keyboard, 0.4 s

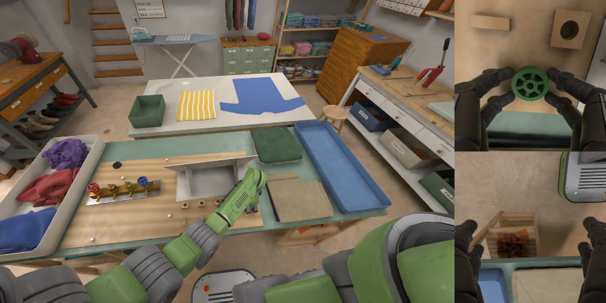R 485 664 46, 0 100 0, -99 0 -10, 126, tips 18 -74 147, 18 74 147, -18 74 147, -18 -74 147. L 108 826 345, 0 100 0, -17 0 99, 39, tips 19 27 146, 18 -28 146, -18 -28 146, -18 28 146. Base. Camera 850, 0 76 65, 100 0 0

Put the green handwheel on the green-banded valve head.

L> x11 thumb 0 -3 0 index 0 3 1 middle 0 5 0 ring 0 -5 0
